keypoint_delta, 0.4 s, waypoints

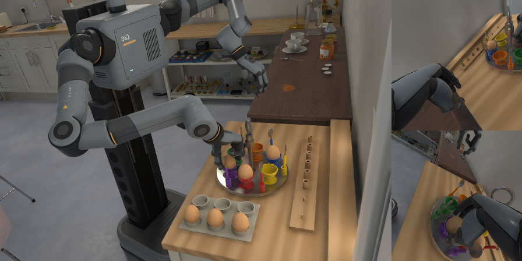R 19 584 803, 0 100 0, 76 0 65, 51, tips 17 12 124, 26 79 125, 6 81 125, -13 40 63. L 150 493 1095, 0 100 -1, -81 0 58, 23, tips 17 -27 123, 25 -66 125, 6 -66 124, -13 -41 67. Base. Camera 655, -7 50 86, 99 14 0

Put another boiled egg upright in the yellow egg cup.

R491443483498500487513500493t500497500i500505500m500503500r500501503 L500500500497500503504500498t500500500i500500500m500500500r500500499 B500500500
